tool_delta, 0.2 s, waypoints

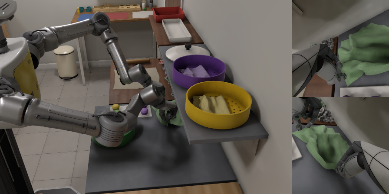R 87 879 1157, 0 100 0, 84 0 54, 0, tips 17 43 133, 18 59 134, 7 48 68, -11 47 60. L 45 888 1351, 0 100 0, -90 0 -44, 10, tips 15 -32 134, 17 -69 135, 7 -47 80, -11 -44 71. Base. Camera 919, -1 54 84, 100 3 0

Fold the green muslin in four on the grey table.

R500501500500500500500t501511496i502489496m500500500r500500500 L500501516500500499511t499507500i500492500m500500499r500500499 B500500500
